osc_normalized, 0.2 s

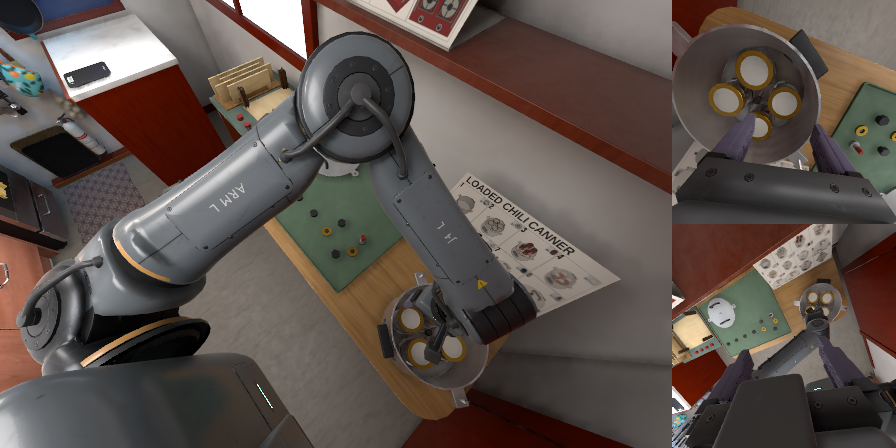R 450 -13 745, 16 11 -98, -31 -94 -16, 94. L 395 -64 205, 0 0 -100, -9 100 0, 77. Base. Head 47 63. Camera 203 46 790, 31 33 -89, 73 -68 0

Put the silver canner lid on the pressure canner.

[0.000, 0.000, 0.000, 0.000, 0.000, 0.000, -1.00, 0.000, 0.000, 0.000, 0.000, 0.000, 0.000, -0.63, -0.013, 0.057, -0.045, 0.000, 0.000]
